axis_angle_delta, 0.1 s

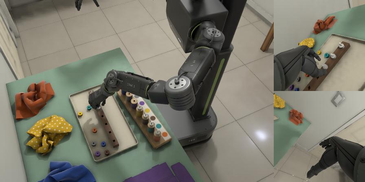R 494 -282 248, 0 0 -100, 100 0 0, 81, tips 13 -10 103, 18 89 104, 3 90 105, -11 90 102, -24 88 86. L 562 192 55, 0 0 -100, -100 8 0, 19, tips 13 -18 105, 12 -62 105, 5 -36 62, -8 -33 56, -18 -33 50. Base. Camera 594 910 1065, -18 -58 -79, -96 29 0

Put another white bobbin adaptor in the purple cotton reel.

right position: 0.0 0.0 0.0; rotation: -0.66 -0.75 0.00 0.1
left position: 0.1 0.0 -1.7; gripper: 1.2; thumb: 0.0 -0.4 -0.1; index: 0.0 0.5 0.0; middle: 0.0 -0.1 0.0; ring: 0.0 0.0 0.0; little: 0.0 0.0 -0.1
base: 0.0 0.0 0.0
